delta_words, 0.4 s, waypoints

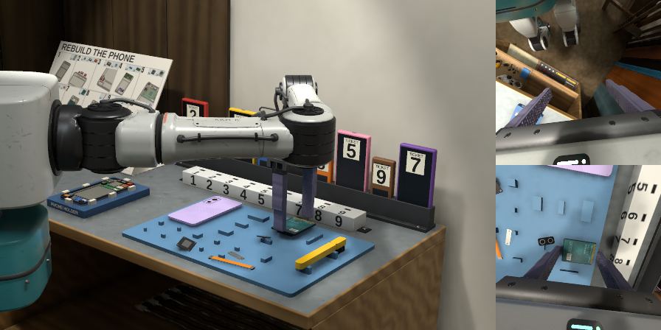R 100 603 1531, 0 100 0, 62 0 78, 85. L -620 459 1490, 0 100 0, -100 0 -3, 128. Camera 639, 0 31 95, 100 -1 0

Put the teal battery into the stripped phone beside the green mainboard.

R down 7 tipaway 0 L right 0
